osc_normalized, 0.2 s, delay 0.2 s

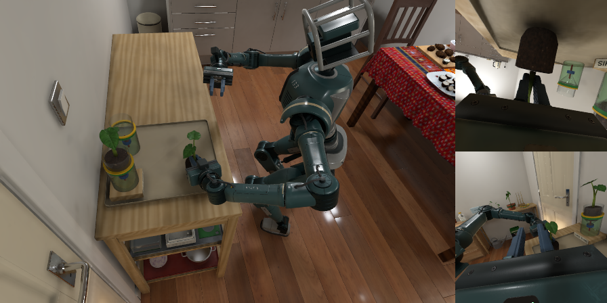R 386 244 266, -27 96 -1, 96 27 1, 26. L 398 432 94, 63 -69 -34, 74 67 1, 11. Base. Camera 166 988 870, 13 -63 -77, -95 -29 8

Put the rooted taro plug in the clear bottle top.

[0.000, 0.000, 0.000, 0.000, 0.000, 0.000, 0.53, 0.175, -0.017, 0.230, 0.001, 0.002, 0.067, 0.84, 0.000, 0.000, 0.000]
